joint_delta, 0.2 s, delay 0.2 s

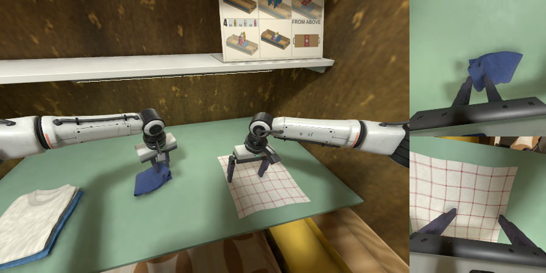R joints 87 48 -99 100 -94 79 -129, 468 -234 125, 0 0 -100, -4 100 0, 127. L joints 95 21 -107 83 84 -75 91, 551 109 150, 18 9 -98, -44 90 0, 34. Torso joints 320. Base. Camera 155 -13 613, 77 -12 -62, -15 -99 0

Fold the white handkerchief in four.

R493427507512491508586501 L516491516500512479502500 B500500500
